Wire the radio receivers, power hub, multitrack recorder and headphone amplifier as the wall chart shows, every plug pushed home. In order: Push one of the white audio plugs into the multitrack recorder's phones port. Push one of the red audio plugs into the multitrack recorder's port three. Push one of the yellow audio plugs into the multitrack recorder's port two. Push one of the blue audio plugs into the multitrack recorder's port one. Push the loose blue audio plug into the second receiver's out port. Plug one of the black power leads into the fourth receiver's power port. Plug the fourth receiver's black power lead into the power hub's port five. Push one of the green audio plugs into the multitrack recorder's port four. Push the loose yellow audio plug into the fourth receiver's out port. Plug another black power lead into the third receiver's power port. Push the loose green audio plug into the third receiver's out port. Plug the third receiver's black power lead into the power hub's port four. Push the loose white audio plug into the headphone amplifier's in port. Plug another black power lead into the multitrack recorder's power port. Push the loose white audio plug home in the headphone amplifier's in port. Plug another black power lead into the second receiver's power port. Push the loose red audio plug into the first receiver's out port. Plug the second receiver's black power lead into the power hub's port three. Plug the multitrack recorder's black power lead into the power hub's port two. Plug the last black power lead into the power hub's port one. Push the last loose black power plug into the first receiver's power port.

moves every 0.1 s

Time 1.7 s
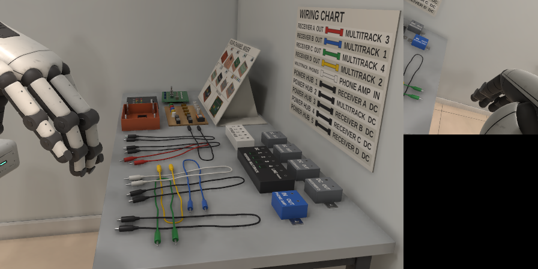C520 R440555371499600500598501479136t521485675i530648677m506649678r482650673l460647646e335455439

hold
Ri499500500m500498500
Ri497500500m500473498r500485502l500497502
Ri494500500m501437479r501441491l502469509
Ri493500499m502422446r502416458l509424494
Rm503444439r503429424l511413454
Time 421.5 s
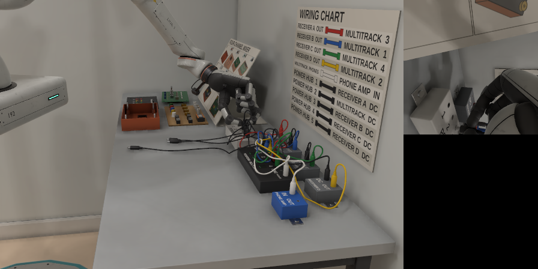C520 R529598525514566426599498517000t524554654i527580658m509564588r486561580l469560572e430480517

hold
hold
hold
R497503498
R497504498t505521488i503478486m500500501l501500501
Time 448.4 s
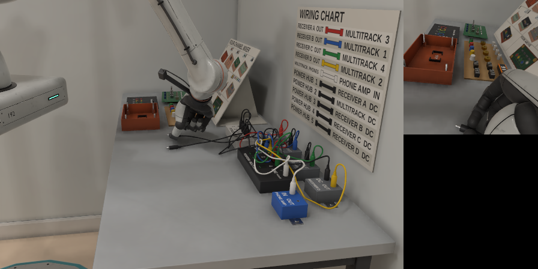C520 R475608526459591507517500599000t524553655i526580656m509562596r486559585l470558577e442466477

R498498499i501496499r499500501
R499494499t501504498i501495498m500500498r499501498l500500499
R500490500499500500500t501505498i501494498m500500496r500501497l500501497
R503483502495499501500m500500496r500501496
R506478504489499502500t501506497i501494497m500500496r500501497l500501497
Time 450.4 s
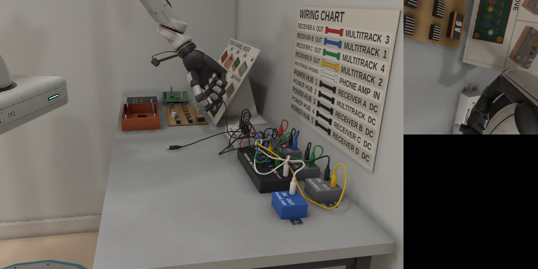C520 R504586535522561424568546557000t525554655i526579657m509564589r486561579l469559572e417455512

R514498503507493481500
R514499502509492483500
R516499501510491485500
R518500500511491488500
R520502499512490491500
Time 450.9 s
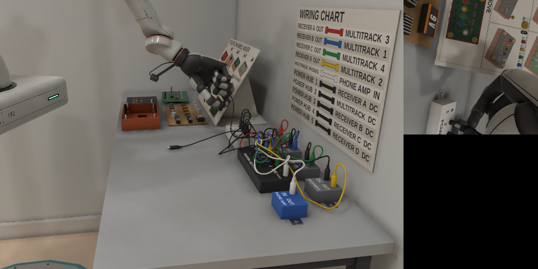C520 R515586537549563440569515571000t525554655i526579657m509564589r486561579l469559572e417453509

R522505499512490493500
R523509499510491496500
R522514499506494498500
R519516498
R512512498
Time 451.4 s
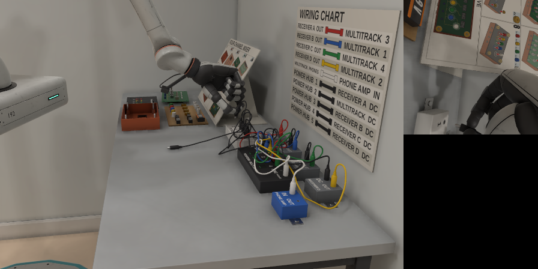C520 R527592538559567455560500580000t525554655i526579657m509564589r486561579l469559572e425458505

R506507498
R502503499
Rt501508496i501492495
Rt501505497i500495497m500500499
hold
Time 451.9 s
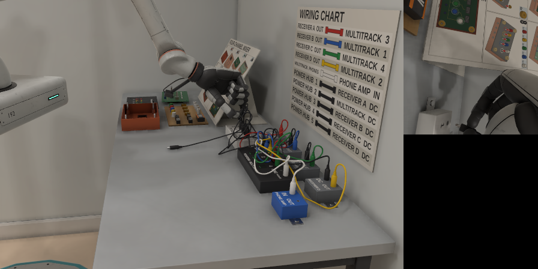C520 R529594538560567455560500580000t525554655i526579657m509564589r486561579l469559572e427461506

hold
hold
R497503500t501506497i501494497m500500501
R496508500501499499500t501507497
R496508500
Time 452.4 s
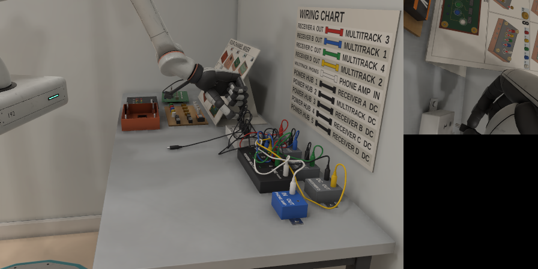C520 R529595538560567456560500580000t525553655i526579657m510564589r486561579l469559572e427462506

R498505499500500500500
R501502499
R502501499
R502500499
R502499499
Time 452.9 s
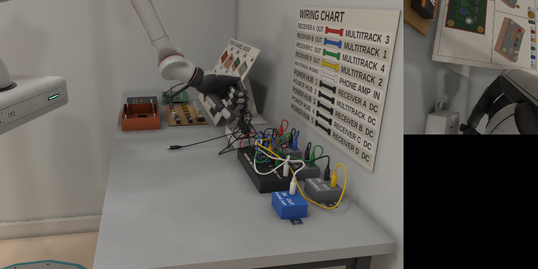C520 R529598538560567456559499580000t525554655i526579657m510564589r486561579l469559572e428463506

R499499499
R496500499
hold
Rt501508496i502492495
Rt501510495i502490494
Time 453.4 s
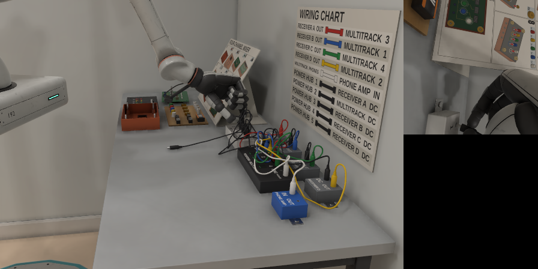C520 R529598538560566456559499580000t525554655i526579657m510564589r486561579l469559572e428463506

Rt501511495i502489494
Rt502513493i503487492
R497500500t502515493i503485492
R496500500501500500500
R495500500501500501500
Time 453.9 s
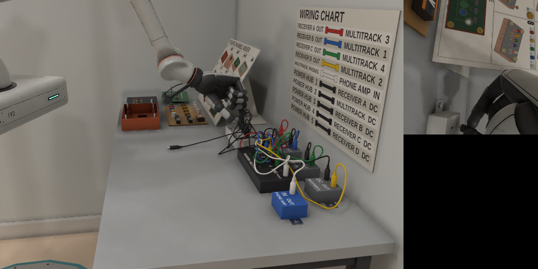C520 R529598538560567457560498580000t524554655i526580657m510564589r486561579l469559572e428463506

R495500501501499502500i503485491
R495500502502499502500
R495501501502500503500
R496502500
R497503499501500501500
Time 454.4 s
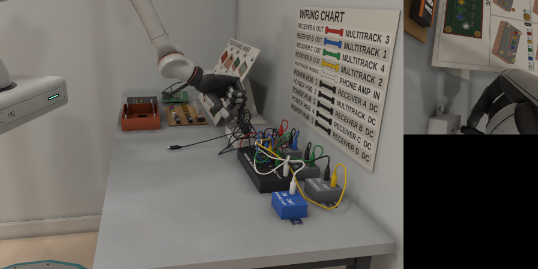C520 R528599539558570459559498581000t524554655i526580658m510564589r486561579l469559572e428462506

hold
R497502499
hold
hold
R497503500t505522487i505478485m500499501l500500501
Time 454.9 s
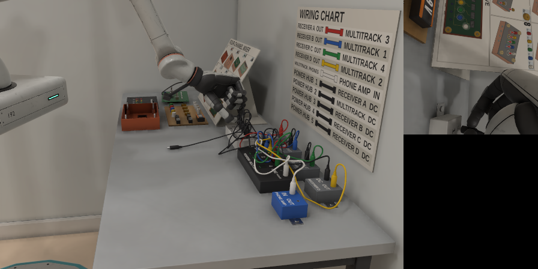C520 R527599539558570459559498580000t523554655i526580658m510564589r486561579l469559572e428462506

R496504500t506528482i506472480
R496505500500500501500t507529482i507471479
R496507499501500503500t507530482i507470479m500500499l501500500
R496509498502499504500
R496510497502499504500
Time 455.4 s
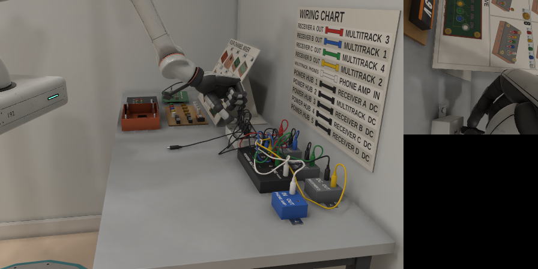C520 R527600540557572460559498580000t523554655i526580658m510564589r486561580l469559573e428462505

R496511497t506530481
R495508499
R495509498
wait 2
R496508498
R497504499
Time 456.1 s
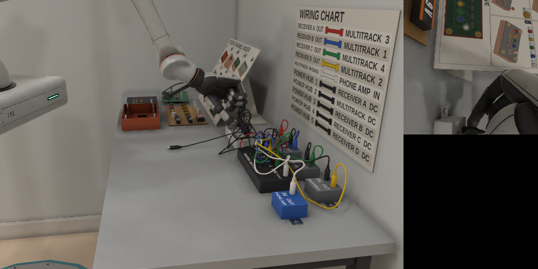C520 R527601540556574461559497580000t523555655i526580658m510564589r486561580l469559572e429463505

R498500499
R498498500
R499496500
hold
hold
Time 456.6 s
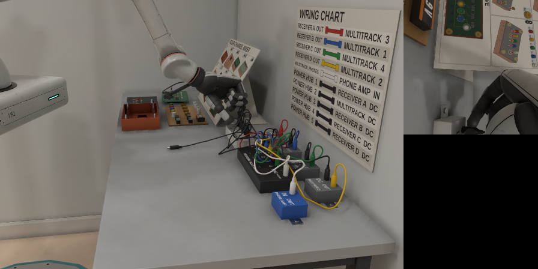C520 R527601540555574461559499581000t523555655i526580658m510564589r486561580l469559572e429462505

R498502499
R497507498
R497508498
Rt504523487i505476485
R498505499t502508496i502491495
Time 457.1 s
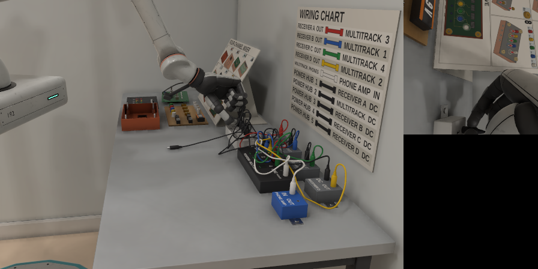C520 R527601540556574461559498581000t523555655i526580658m510564589r486561580l469559572e429463505

R499503499t500499500i500501500
Rt500498500
R499501499t501498500i500502500
R498495499t500497500i499503500
R496488499t500494500i499506500m500499503r500499502l500499502
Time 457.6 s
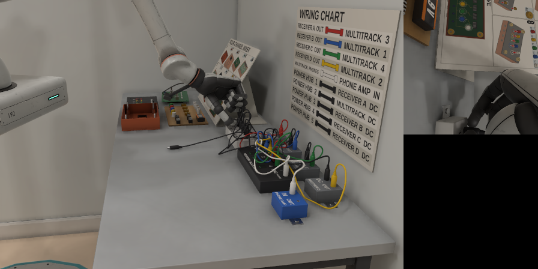C520 R527601540555574461559499581000t523552655i525583658m510564589r486561580l469559572e429463505

R492476500t501496500i499504499m500499508r500500505l500500504
R486467499i500502499m499499508r500498505l501498505
R479463494498500503500i500499499m499500509r500497509l501497508
R474466488495500506500t501500500m499500508l501498506
R476474487494500508500m500500507r500501505l501499506
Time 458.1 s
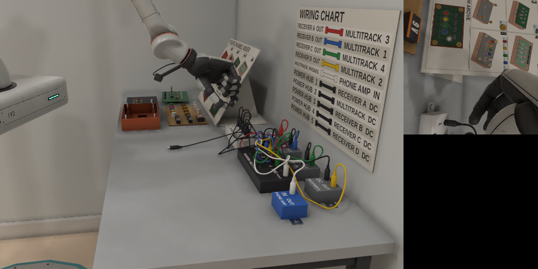C520 R519585538553575459558503581004t524548655i525586657m509562601r486557589l469556581e419448500

R480484488493501510500m500500503r500500503
R484491490493501511500m500500503r500500503
R486495492495500511500r500499502
R488497493496500510500
R490498493496500509500
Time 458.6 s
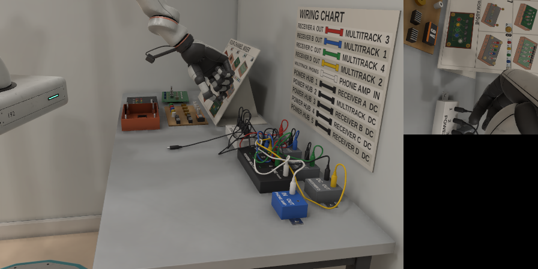C520 R510580533540578452557520580004t524548655i525586657m509561605r486558593l470556584e413441496

R492498494497500509500
R493499494498499509500
R493500494498499509500
R492500494498499509500
R492500494498499510500
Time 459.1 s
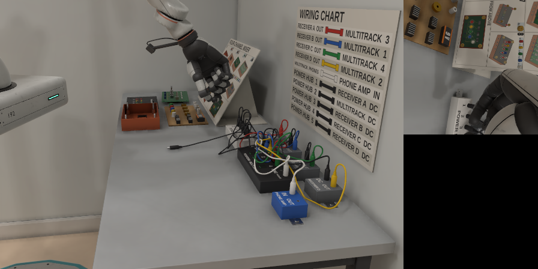C520 R505580530528581449551533580004t524548655i525586657m509561605r486558593l470556584e413441494

R492501493499498512500
R492501493499498513500
R492502491500497515500
R491503490501496518500
R490504488503495521500
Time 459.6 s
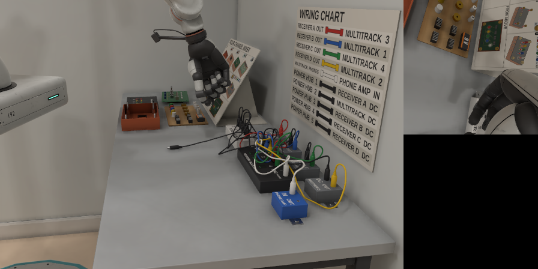C520 R500581526511585448537545581004t524548655i525586657m509561605r486558593l470556584e418443492

R489506487505494522500
R489509485508493524500
R490513483512491526500
R492517481516490525500
R493521480518490523500
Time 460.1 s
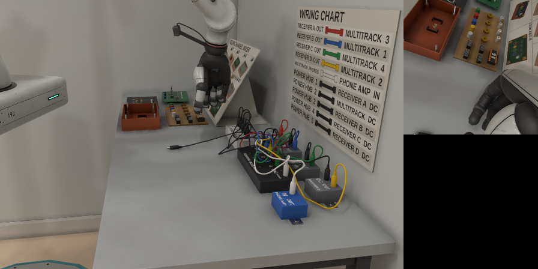C520 R493587520481590460504541591004t524548655i525586657m509561605r486558593l470556584e433456485

R492525480520490519500
R490528480522491516500
R488528484519493511500
R487525489513495507500
R489518493507497503500
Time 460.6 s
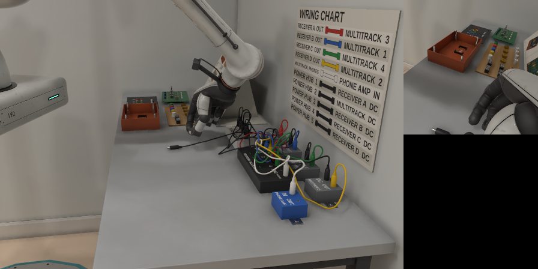C520 R487602513460591490479501598004t524548655i525586657m509561605r486558593l470556584e447476476

R493510496502500501500
R496504498
hold
hold
hold
R496499499
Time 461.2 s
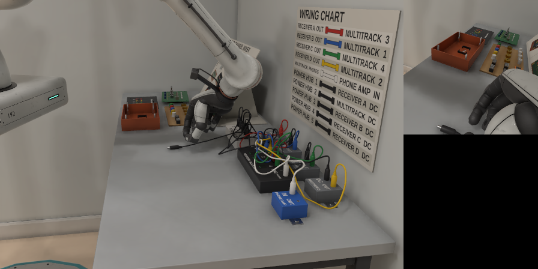C520 R485605512459591491479499598004t524548655i525586657m509561605r486558593l470556584e448478475

R492501498
R487504497500499500500i501499499
R483506496
R484510496
R487512497i499499500
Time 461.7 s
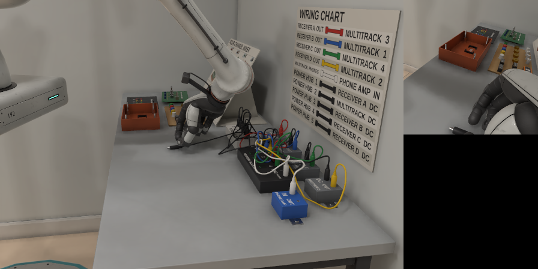C520 R479608511459591491478500597004t524548655i526586656m509562606r486558593l470556584e447476475

R492511498499499500500
R496507499
R498503499500500500500
hold
hold
